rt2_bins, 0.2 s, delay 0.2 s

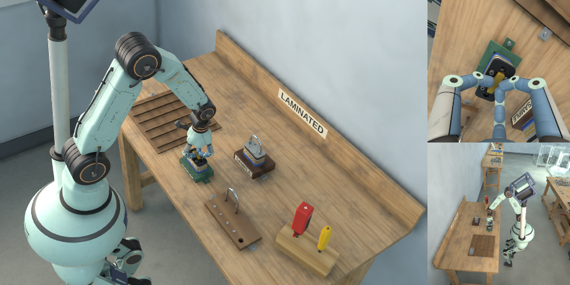R 367 98 65, -1 7 -100, 97 24 0, 7, tips 0 -17 133, 5 6 131, -7 6 130. Base. Camera -16 -995 1317, 26 65 -71, 94 -33 5

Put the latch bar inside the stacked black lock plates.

0 128 128 128 128 128 128 215 128 121 128 136 132 128 121 132 129 128 128 128
